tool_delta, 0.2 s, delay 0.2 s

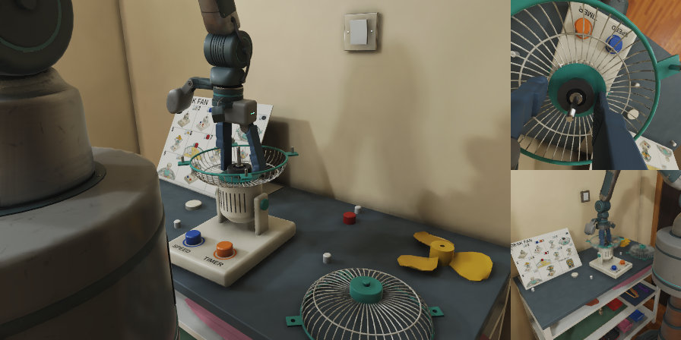R -72 277 841, -6 100 4, -87 -8 49, 70. Base. Camera 464, -1 33 94, 100 4 0

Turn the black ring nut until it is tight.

R523489499499509396500
